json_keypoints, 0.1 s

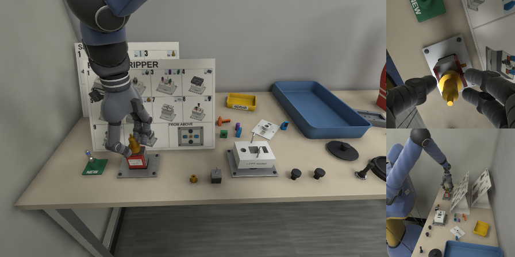R 524 117 101, 0 1 -100, 88 -47 -1, 36, tips 0 -31 176, 15 28 177, -15 28 178. Camera 140 -12 461, 77 -8 -64, -11 -99 0
{"arm": {"points": [524.3, 115.9, 221.0, 499.0, 130.5, 101.2, 548.8, 104.2, 100.7], "thumb": [0.0, -30.8, 175.7], "index": [15.2, 28.3, 177.4], "middle": [-15.2, 27.9, 177.5]}}

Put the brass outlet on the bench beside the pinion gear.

{"arm": {"points": [523.5, 116.2, 220.6, 505.3, 140.7, 100.9, 541.9, 95.0, 100.3], "thumb": [0.0, -31.6, 175.9], "index": [15.2, 29.7, 177.6], "middle": [-15.2, 28.8, 177.7]}}
